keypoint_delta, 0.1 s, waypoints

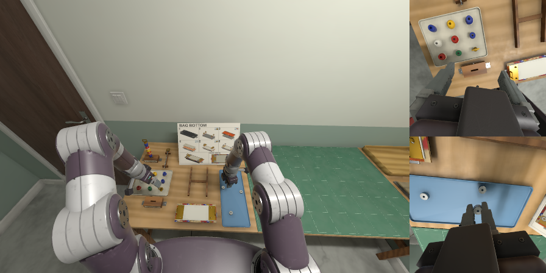R 139 812 446, 1 100 1, -26 0 97, 18. L -279 697 400, 11 97 22, 91 -1 -41, 94. Base. Camera 887, 0 69 72, 100 0 0

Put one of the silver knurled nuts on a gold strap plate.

R397496438492499515502500480 L499499500 B501500501
